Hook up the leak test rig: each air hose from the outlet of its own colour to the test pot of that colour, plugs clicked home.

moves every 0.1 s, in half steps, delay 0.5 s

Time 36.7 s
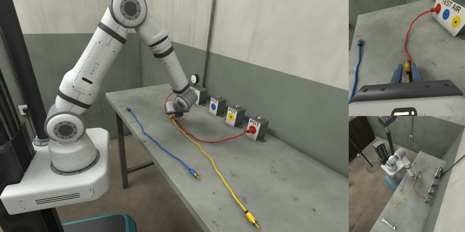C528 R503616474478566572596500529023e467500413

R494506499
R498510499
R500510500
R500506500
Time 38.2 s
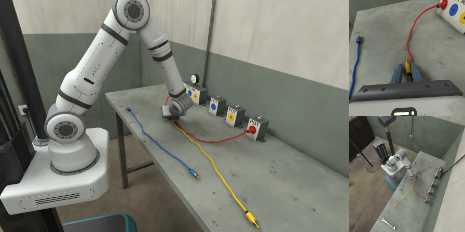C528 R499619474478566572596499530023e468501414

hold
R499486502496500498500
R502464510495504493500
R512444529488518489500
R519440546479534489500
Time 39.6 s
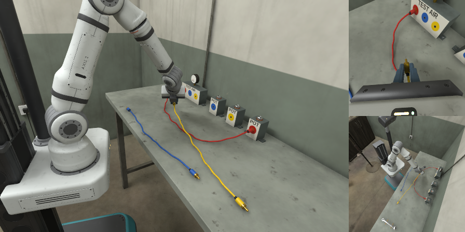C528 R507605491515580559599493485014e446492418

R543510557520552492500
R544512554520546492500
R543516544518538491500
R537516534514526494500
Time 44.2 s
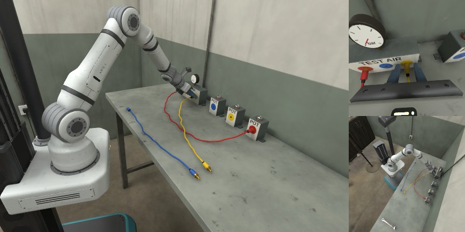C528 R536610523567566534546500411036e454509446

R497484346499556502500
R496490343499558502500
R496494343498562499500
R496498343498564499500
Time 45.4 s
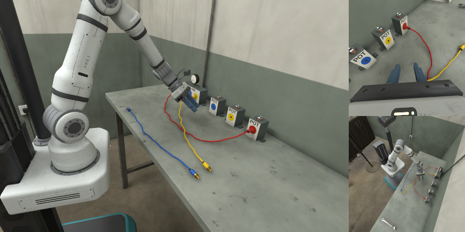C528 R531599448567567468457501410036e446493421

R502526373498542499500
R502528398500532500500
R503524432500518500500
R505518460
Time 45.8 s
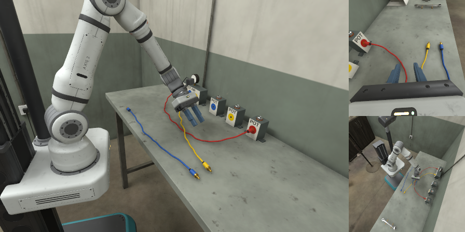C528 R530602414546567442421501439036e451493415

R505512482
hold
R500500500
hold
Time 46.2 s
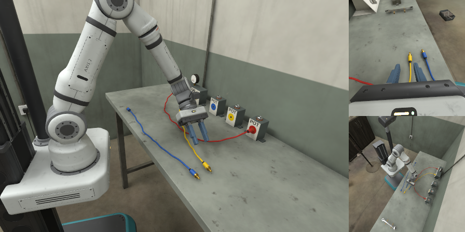C528 R530606394532567433409500458036e459495410

hold
hold
R506512488
R512526477
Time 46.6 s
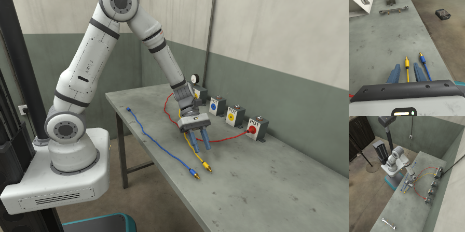C528 R531609391531567432409500459036e460496410

R515540470
R514546471499500502500
R510542480
R506532488
R502516496
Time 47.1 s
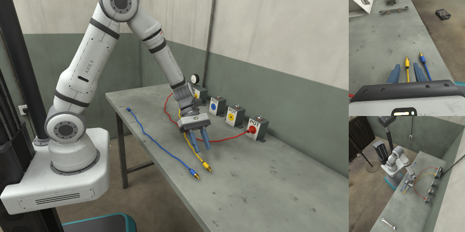C528 R531610389531567432409501459036e462497410

R499506497
hold
R498500499500500500464
hold
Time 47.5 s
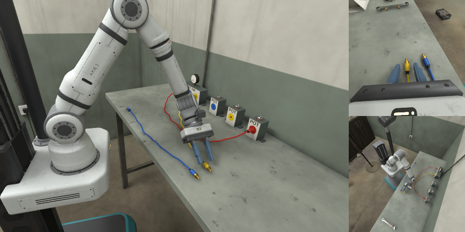C528 R534618385530566432409499459036e469501410

hold
hold
hold
hold
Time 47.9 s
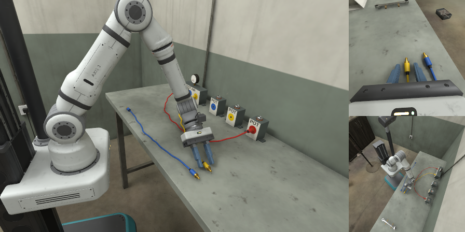C528 R534620384531566432409500459036e470501410

hold
hold
hold
hold
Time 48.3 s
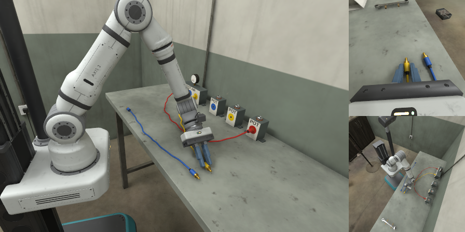C528 R534620384531566432409500459015e470501410

R502480505504498497500
R506460514506492496500
R511444535513480500500
R517444556521466508500
R521454573522456514500
R522466581522448514500
R525478584521444513500
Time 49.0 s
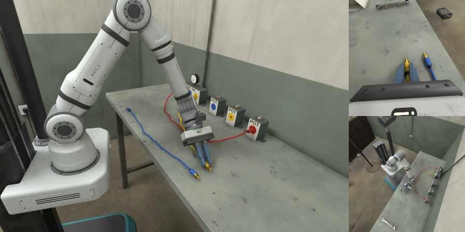C528 R535616385533567434410502457014e466499409

R524484582517442511500
R525490580513442509500
R525494580511440505500
R526496578511440501500
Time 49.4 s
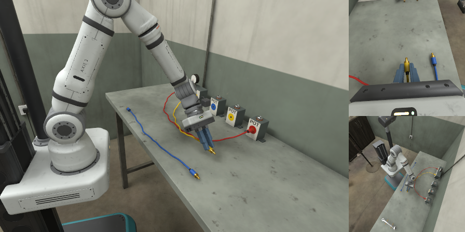C528 R538607398543578455425503434014e454492405

R526498578508440497500
R526500576506440492500
R529502580504440488500
R530506578503440486500
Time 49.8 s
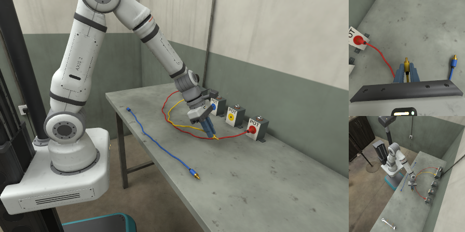C528 R544605415551584482457507410014e450490404

R534508580500442482500
R534512575499448479500
R535512572498454477500
R537514564497460476500
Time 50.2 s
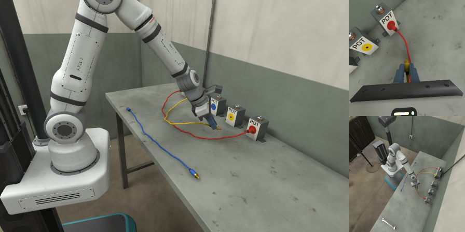C528 R549604430557582508497512401014e453491405

R542518559497466476500
R538520548496474482500
R532518534498486490500
R520510517500496496500
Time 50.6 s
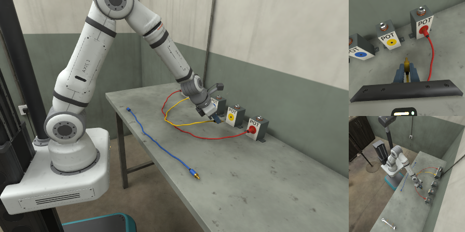C528 R556606446561574529534509406014e460495408

hold
hold
R498500499
hold
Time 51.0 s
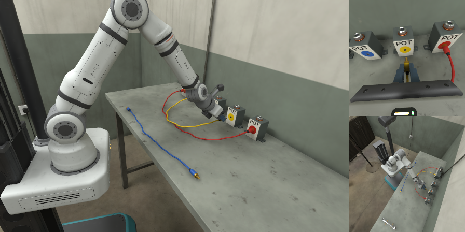C528 R564610456564567538551501414014e468501412

hold
hold
R505500503498498499500
R511500505
R516502508
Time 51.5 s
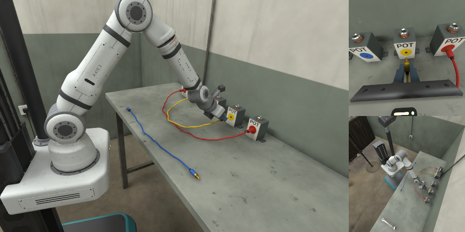C528 R565610456564566539551501414014e470502412

R518500509500498500500
R519500512
R521500513
R521500513
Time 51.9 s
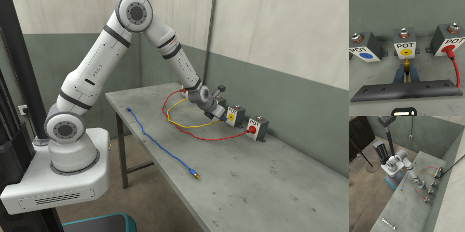C528 R566611457564566539552500415014e470502413

R521498513
R526500515
R531500518
R532500521
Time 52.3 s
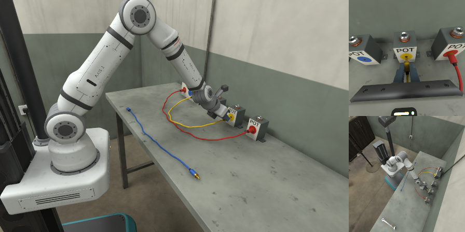C528 R570611459564567539553500415014e473504414

R534500522
R534500522
hold
hold
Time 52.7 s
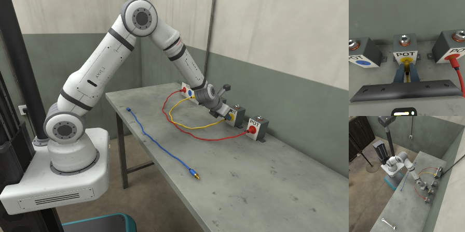C528 R571611460563568538553500415014e474506415

R521500513
R512500506
R504500502
R496500498
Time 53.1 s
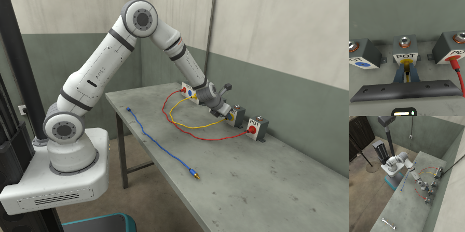C528 R572611461562568538552499415014e474506415

hold
hold
R497500496
hold
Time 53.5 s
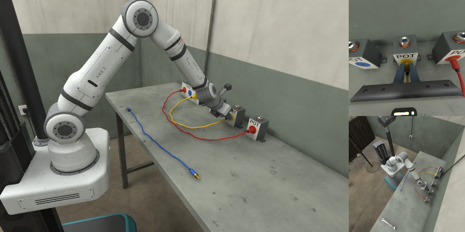C528 R572611461563568538553499415014e474505415

hold
R498500499500500500522
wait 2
R500500500
hold
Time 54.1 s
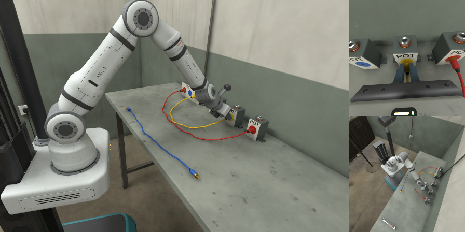C528 R572611461564567539553500415014e474505415

hold
hold
R492482498
R479466496
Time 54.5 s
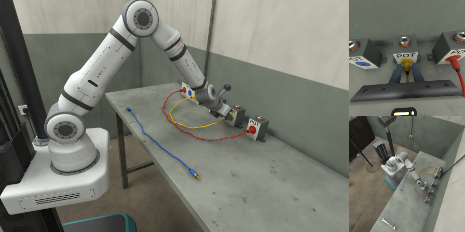C528 R572611461564567539553499415036e474505415

R461452498500494500500
R440450503500484500500
R412450509500472500500
R386454516500462500500
R368464521501454503500
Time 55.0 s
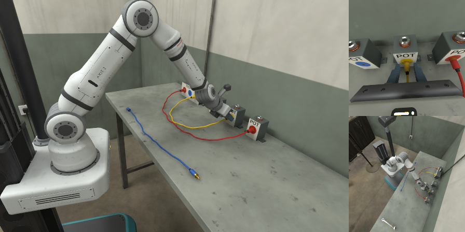C528 R571609460564567539553500415036e471503414

R364474525501448503500
R361484526501446503500
R358488529500444500500
R358494529500440500500
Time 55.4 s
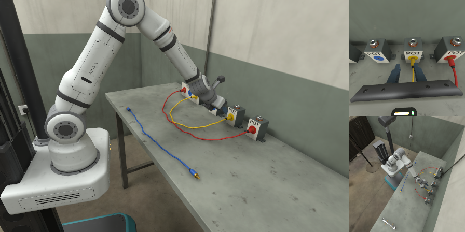C528 R558599461558566547563499423036e459495409

R359496527502440501500
R361502526501440503500
R360506528499440502500
R359510530499440502500
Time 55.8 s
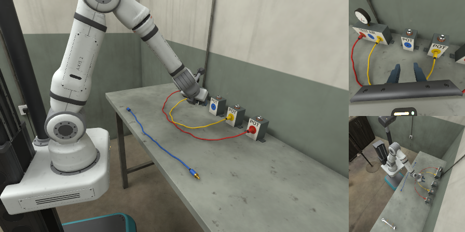C528 R531594466539567564586500449036e445489404

R360514528501440503500
R360518528502442501500
R362522529502446501500
R367530529500450500500
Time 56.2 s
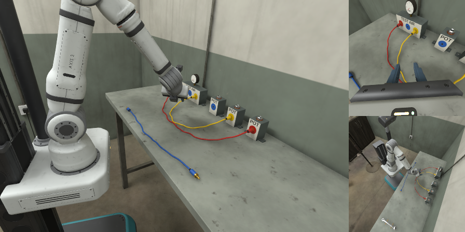C528 R503594472510567574599500486036e438486403

R377536530500454500500
R400540530502464501500
R424540526501474503500
R453536519501486503500
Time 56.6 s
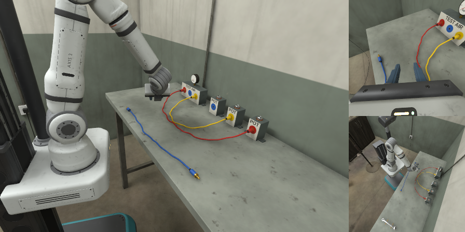C528 R475597478481567572597500526036e435486405

R476528512500494500500
R492514507
hold
hold
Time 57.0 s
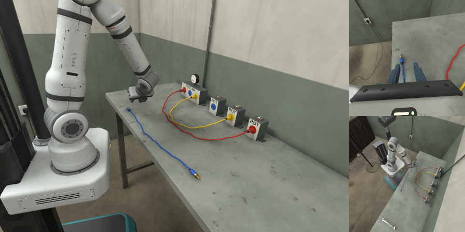C528 R452604484462567564586500551036e437488412

hold
hold
R494512512
R486526522
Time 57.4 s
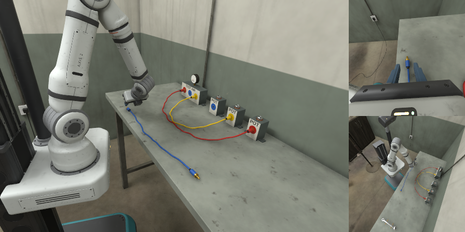C528 R447609486459567562583500555036e439489416

R483542529
R484546528500498500500
R487542521
R492532512
R496516503
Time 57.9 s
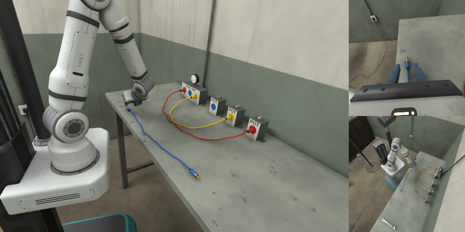C528 R446611488459567562583500555036e440490419

R500506500
hold
R500500500500500500464
hold
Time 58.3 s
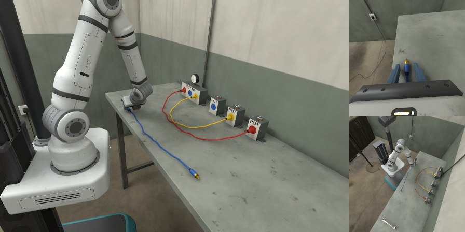C528 R444619493458567562583500556036e444495428

hold
hold
hold
hold
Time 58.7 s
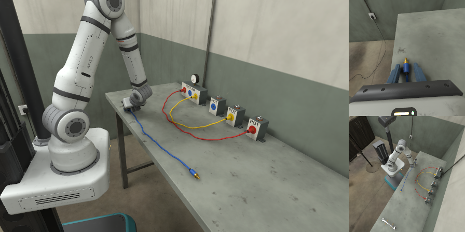C528 R444620493458567562583500556036e445495429

hold
hold
R505480503504502497500
R513460509505506494500
